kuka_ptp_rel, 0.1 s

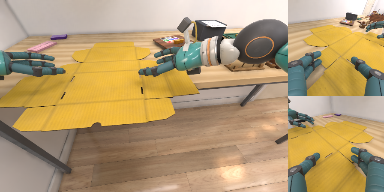R joints 30 45 -35 109 51 -31 85, 513 -81 841, 59 68 -44, 76 -65 1, 79, tips 0 -50 146, 12 46 147, -12 46 147. L joints 25 17 18 92 68 -75 34, 546 222 839, 55 -71 -44, -77 -63 6, 75, tips 0 48 146, 12 -45 147, -12 -45 147. Torso joints 469. Base. Head -8 44. Camera 189 -11 1023, 71 -10 -69, -13 -99 0

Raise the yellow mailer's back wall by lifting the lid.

R: PTP_REL {A1 -2.07, A2 -1.86, A3 0.45, A4 3.03, A5 -4.64, A6 -2.63, A7 1.68}
R: GRIP(75.2)
R: SET_middle({middle_x 0.0, middle_y -1.3, middle_z 0.1})
L: PTP_REL {A1 2.75, A2 1.03, A3 0.59, A4 -4.21, A5 1.70, A6 -2.21, A7 3.21}
L: GRIP(71.9)
L: SET_thumb({thumb_x 0.0, thumb_y -1.2, thumb_z 0.1})
